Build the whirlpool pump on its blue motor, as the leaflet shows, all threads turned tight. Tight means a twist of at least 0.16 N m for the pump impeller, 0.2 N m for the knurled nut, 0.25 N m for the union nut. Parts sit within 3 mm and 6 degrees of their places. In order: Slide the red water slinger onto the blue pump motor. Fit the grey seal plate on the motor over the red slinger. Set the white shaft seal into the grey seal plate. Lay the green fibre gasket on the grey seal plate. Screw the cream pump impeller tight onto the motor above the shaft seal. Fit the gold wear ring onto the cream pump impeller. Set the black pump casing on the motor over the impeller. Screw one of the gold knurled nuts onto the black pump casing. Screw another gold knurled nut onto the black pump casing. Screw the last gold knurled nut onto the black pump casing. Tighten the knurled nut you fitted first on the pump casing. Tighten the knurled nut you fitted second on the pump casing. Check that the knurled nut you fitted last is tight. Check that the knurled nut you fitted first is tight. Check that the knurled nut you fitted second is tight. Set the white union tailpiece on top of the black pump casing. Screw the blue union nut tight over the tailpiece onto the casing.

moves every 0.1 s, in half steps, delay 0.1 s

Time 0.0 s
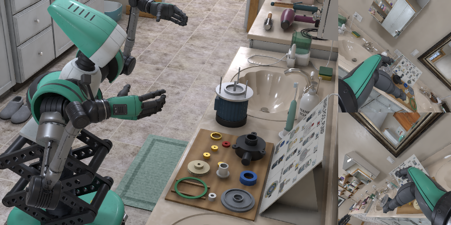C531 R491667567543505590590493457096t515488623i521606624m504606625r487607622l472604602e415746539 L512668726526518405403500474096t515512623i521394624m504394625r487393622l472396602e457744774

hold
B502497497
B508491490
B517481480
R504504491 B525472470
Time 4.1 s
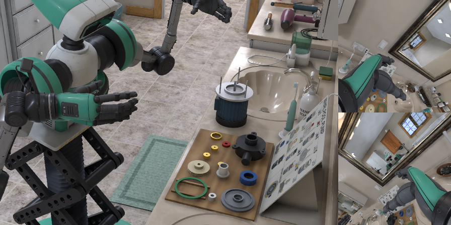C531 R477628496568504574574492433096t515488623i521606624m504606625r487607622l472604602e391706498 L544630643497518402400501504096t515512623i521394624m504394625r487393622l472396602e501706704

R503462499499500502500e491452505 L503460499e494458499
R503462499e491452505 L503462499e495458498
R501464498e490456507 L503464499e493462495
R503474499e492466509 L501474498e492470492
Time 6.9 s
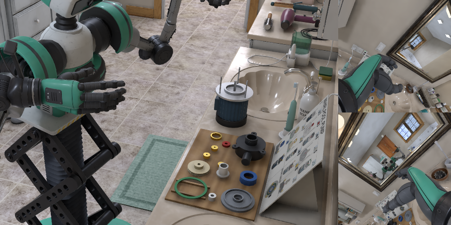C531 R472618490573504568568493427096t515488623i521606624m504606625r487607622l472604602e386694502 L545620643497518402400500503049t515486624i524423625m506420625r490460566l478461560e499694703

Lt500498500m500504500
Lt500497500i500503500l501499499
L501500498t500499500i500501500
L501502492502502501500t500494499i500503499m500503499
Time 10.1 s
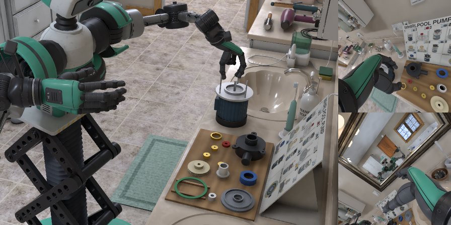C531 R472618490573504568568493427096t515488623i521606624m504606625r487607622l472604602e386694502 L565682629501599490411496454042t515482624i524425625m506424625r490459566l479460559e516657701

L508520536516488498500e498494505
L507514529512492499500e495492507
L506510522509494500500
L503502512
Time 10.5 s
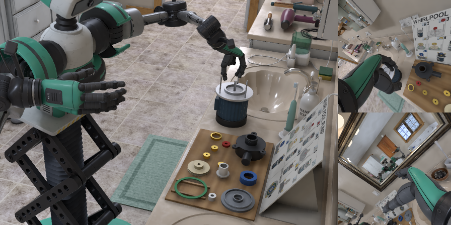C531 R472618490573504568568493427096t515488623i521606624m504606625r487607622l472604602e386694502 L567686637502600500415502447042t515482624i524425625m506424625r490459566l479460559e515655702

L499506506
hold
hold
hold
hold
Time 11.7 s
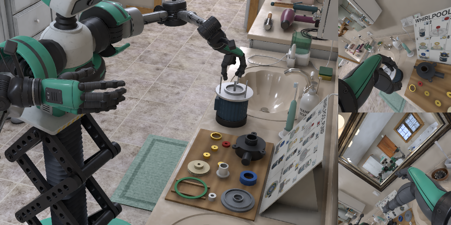C531 R472618490573504568568493427096t515488623i521606624m504606625r487607622l472604602e386693502 L567687638502600501415502447042t515482624i524425625m506424625r490459566l479460559e514654702

L500566500500486500500
L500582500500482500500
L500594500501480498500
L499598502501478498500
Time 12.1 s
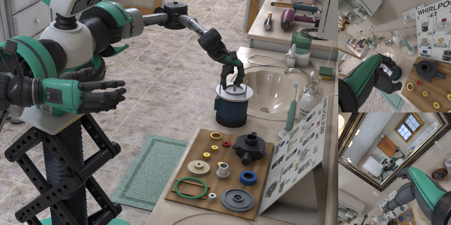C531 R472618490573504568568493427096t515488623i521606624m504606625r487607622l472604602e386693502 L567698638502600501421502439042t515482624i524425625m506424625r490459566l479460559e515657701

L499600502500478500500e511524481
L499600502500478500500e511524479
L500598500500478500500e513526475
L500598500500478500500
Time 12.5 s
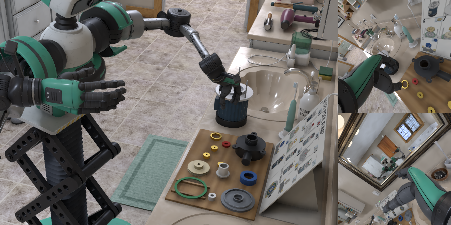C531 R472618490573504568568493427096t515488623i521606624m504606625r487607622l472604602e386694502 L567719638502600502431503427042t515482624i524425625m506424625r490459566l479460559e517663697

L502594501501480498500
L499586502501482498500
L497566501500486500500
L499544502500490500500
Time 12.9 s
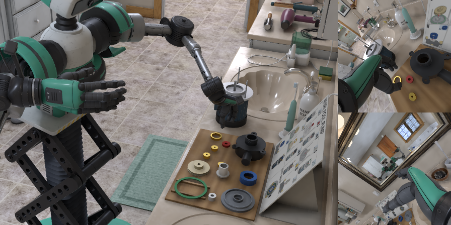C531 R472618490573504568568493427096t515488623i521606624m504606625r487607622l472604602e386694502 L567740638502600503444503417042t515482624i524425625m506424625r490459566l479460559e520671691

L500522500
L500508500498498499500
hold
hold
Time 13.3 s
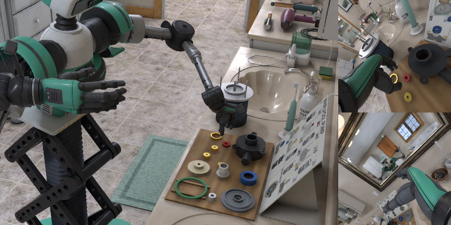C531 R472618490573504568568493427096t515488623i521606624m504606625r487607622l472604602e386694502 L567745638502600503447503415042t515482624i524425625m506424625r490459566l479460559e520672690

L503520497
L508544492
L510560493
L509560495500500500500e504518476
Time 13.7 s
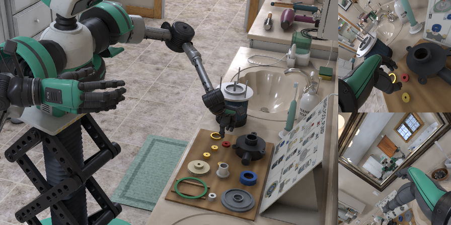C531 R472618490573504568568493427096t515488623i521606624m504606625r487607622l472604602e386694502 L568750637501600502447503415042t515482624i524425625m506424625r490459566l479460559e520676687

L505548498
L501530498
hold
hold
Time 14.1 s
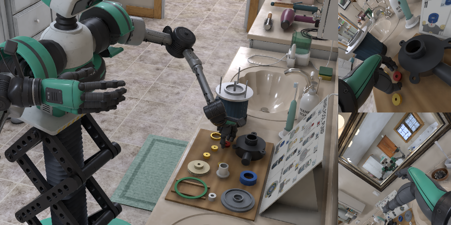C531 R472618490573504568568493427096t515488623i521606624m504606625r487607622l472604602e386694502 L569759637501600502447503415042t515482624i524425625m506424625r490459566l479460559e521678684

L499500502
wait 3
L500502500
hold
L500504500
Lt500499500
hold
hold
Lt500495500i500505500m500505500
hold
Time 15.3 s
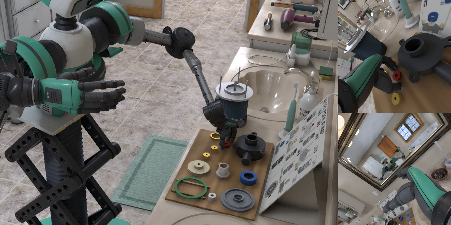C531 R472618490573504568568493427096t515488623i521606624m504606625r487607622l472604602e386694502 L569759637501600502447502415042t515482624i524425625m506425625r490459566l479460559e520678684

Li500505500m500505500
Lt500495500i500505500m500505500
Li500505500m500505500
Lt500495500i500505500m500505500
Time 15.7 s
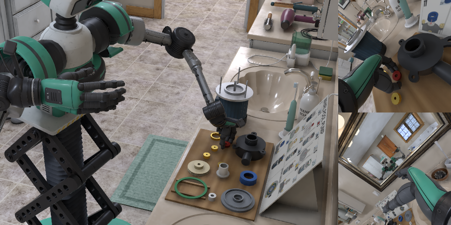C531 R472618489573504568568493427096t515488623i521606624m504606625r487607622l472604602e386694502 L569759637501600502447502415034t515480624i524431625m506431625r490459566l479460559e520678684

Lt500494500i500505500m500505500
Li500505500m500505500
Lt500498500i500506500m500505500
Lt501494499i499501499m500501499
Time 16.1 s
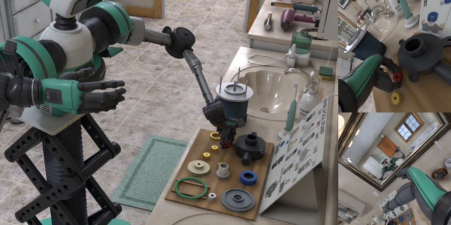C531 R472618489573504568568493427096t515488623i521606624m504606625r487607622l472604602e386694502 L569759637501600502447502415027t515478625i524437626m506436626r490459566l479460559e520678684

Lt501489498i499502499m500502499r500500498l500500498
Lt501484497i499503498m500503498r500500497
L501498503i499505499m499504498l501500497
L501490503i499506498m499506498r500500497
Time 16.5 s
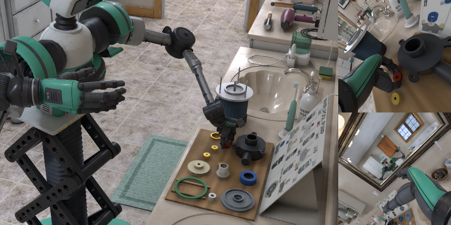C531 R472618490573504568568493427096t515488623i521606624m504606625r487607622l472604602e386694502 L569759637501600502447502415025t515477625i524437625m507436625r490459564l479460558e520678684

L502472501i499507498r500500497l501499498
L500454500i499508498l500500498
L498446499r500500497l500500498
L498452499
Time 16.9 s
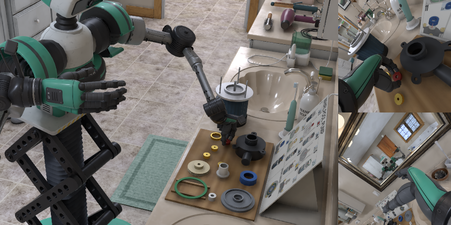C531 R472618490573504568568493427096t515488623i521606624m504606625r487607622l472604602e386694502 L569754637501600502447503415024t515476625i524437625m506436626r490460561l479460555e520676686

L500468500r500499497l500499498
L502484501
hold
Lr500499498l500499498
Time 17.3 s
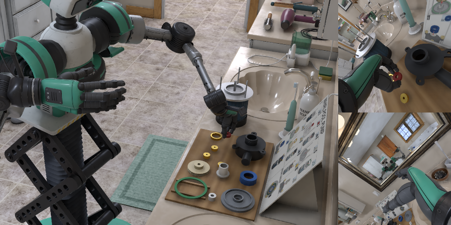C531 R472618490573504568568493427096t515488623i521606624m504606625r487607622l472604602e386694502 L569747637502600502447503415024t515476625i524437626m506436626r490459558l478459553e520674687

hold
L501488503500502500500
L501466507500504500500r500499499
L504442521500514500500
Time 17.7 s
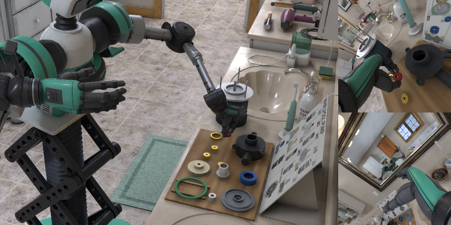C531 R472618490573504568568493427096t515488623i521606624m504606625r487607622l472604602e386694502 L569746637501600502446503416024t515476625i524437626m506436626r490458556l478458551e520673688

L507426538500526500500
L512414553500536500500
L512410558500538500500
L512410558500540500500
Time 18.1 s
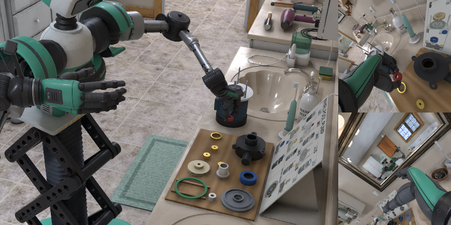C531 R472618490573504568568493427096t515488623i521606624m504606625r487607622l472604602e386694502 L571728647502600502429503430024t515476625i524437626m506436626r490458556l478458551e513664703

L512410558500540500500
L513416560500540500500
L515426566500540500500
L517440575500540500500
